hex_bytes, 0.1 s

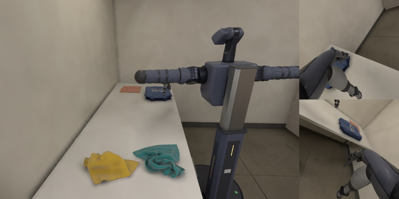R 772 491 1493, -16 98 9, -88 -18 45, 96, tips 15 -12 123, 22 106 124, 4 106 125, -13 107 121, -28 105 102. L 157 506 1440, 8 99 14, -53 16 -83, 96, tips 15 12 123, 21 -106 124, 4 -106 125, -13 -107 122, -28 -105 102. Base. Camera 1487, 0 38 93, 100 0 0

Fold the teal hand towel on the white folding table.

800800800800800800000800800800800800800800800800800800800800800800800800800800800800000800800800800800800800800800800800800800800800730800801
